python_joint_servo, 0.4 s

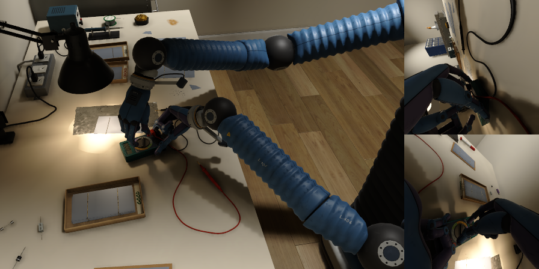R joints 74 18 -41 63 60 -79 -27, 984 -132 803, 1 -10 -100, 59 81 -7, 24, tips 16 13 144, 15 68 142, 6 35 80, -8 32 70. L joints 67 11 -60 81 31 -48 -39, 944 -143 770, 78 9 -61, -11 99 0, 48, tips 13 6 143, 15 -81 142, 7 -34 70, -9 -33 61. Torso joints 235. Camera 940 650 1515, -12 -72 -68, -99 17 0
right.servo_j([1.289, 0.309, -0.722, 1.103, 1.040, -1.385, -0.480])
right.gripper.move(0.024)
right.move_thumb(0.016, 0.013, 0.144)
right.move_index(0.015, 0.068, 0.142)
right.move_middle(0.006, 0.035, 0.080)
right.move_ring(-0.008, 0.032, 0.070)
left.servo_j([1.177, 0.195, -1.054, 1.420, 0.548, -0.839, -0.674])
left.gripper.move(0.048)
left.move_thumb(0.013, 0.006, 0.143)
left.move_index(0.015, -0.081, 0.142)
left.move_middle(0.007, -0.034, 0.070)
left.move_ring(-0.009, -0.033, 0.061)
torso.move(0.235)

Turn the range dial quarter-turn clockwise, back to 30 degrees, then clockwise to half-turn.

right.servo_j([1.279, 0.309, -0.720, 1.091, 1.057, -1.380, -0.527])
right.gripper.move(0.021)
right.move_thumb(0.015, 0.014, 0.144)
right.move_index(0.015, 0.067, 0.142)
right.move_middle(0.006, 0.034, 0.080)
right.move_ring(-0.009, 0.031, 0.071)
left.servo_j([1.175, 0.194, -1.054, 1.418, 0.544, -0.837, -0.672])
left.gripper.move(0.033)
left.move_thumb(0.016, -0.006, 0.145)
left.move_index(0.016, -0.068, 0.140)
left.move_middle(0.007, -0.036, 0.067)
left.move_ring(-0.009, -0.035, 0.058)
